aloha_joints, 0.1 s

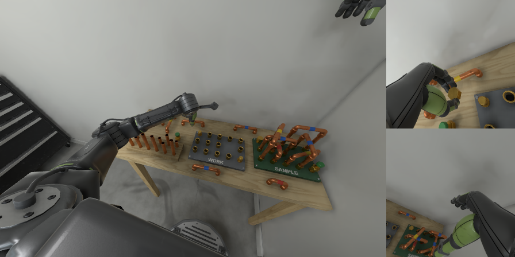R joints 129 26 -82 60 -94 99 -144, 551 -181 522, 0 0 -100, 100 -4 0, 96, tips 15 -12 123, 21 106 124, 4 106 125, -13 107 122, -28 104 102. L joints 57 35 -59 99 28 -93 70, 563 190 76, 1 0 -100, -93 -37 -1, 19, tips 15 -29 124, 24 -64 125, 6 -62 125, -10 -42 56, -22 -42 51. Torso joints 457. Base. Camera 99 26 559, 64 22 -74, 32 -95 0
[0.992, 0.603, -1.024, 1.732, 0.492, -1.615, 1.228, 0.20, 0.015, -0.029, 0.124, 0.024, -0.064, 0.125, 0.006, -0.062, 0.125, -0.010, -0.042, 0.056, -0.022, -0.042, 0.051, 2.247, 0.450, -1.431, 1.053, -1.642, 1.732, -2.516, 1.00, 0.015, -0.012, 0.123, 0.021, 0.106, 0.124, 0.004, 0.106, 0.125, -0.013, 0.107, 0.122, -0.028, 0.104, 0.102, 0.457, 0.000, 0.000, 0.000]

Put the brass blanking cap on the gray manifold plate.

[0.986, 0.520, -1.052, 1.728, 0.460, -1.646, 1.251, 0.05, 0.017, -0.046, 0.119, 0.022, -0.054, 0.123, 0.006, -0.054, 0.122, -0.011, -0.042, 0.057, -0.022, -0.042, 0.051, 2.247, 0.451, -1.431, 1.054, -1.642, 1.732, -2.515, 1.00, 0.015, -0.012, 0.123, 0.021, 0.106, 0.124, 0.004, 0.106, 0.125, -0.013, 0.107, 0.122, -0.028, 0.104, 0.102, 0.457, 0.000, 0.000, 0.000]
